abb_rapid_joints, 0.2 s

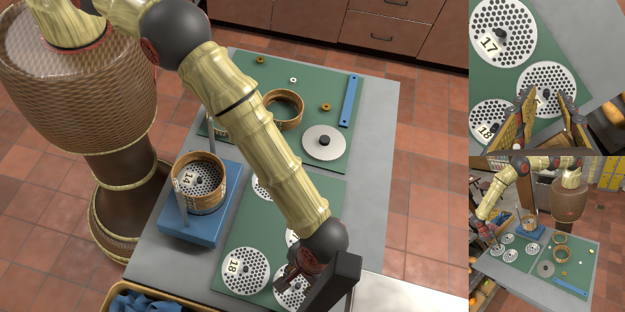R joints 53 80 -5 53 0 51 -85, 511 -643 57, 0 0 -100, 52 -85 0, 36. Torso joints 427. Base. Camera 329 -854 959, 7 54 -84, 99 -14 0
MoveAbsJ [53.4,79.7,-4.5,53.3,0.3,51.2,-84.8], vmax, fine, tool0;
g_MoveTo 36.0;
Set_torso [426.5];
Set_base [0.0,0.0,0.0];

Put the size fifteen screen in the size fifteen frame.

MoveAbsJ [53.3,80.8,-4.0,52.7,-0.2,50.0,-84.4], vmax, fine, tool0;
g_MoveTo 0.0;
Set_base [0.2,0.1,0.0];
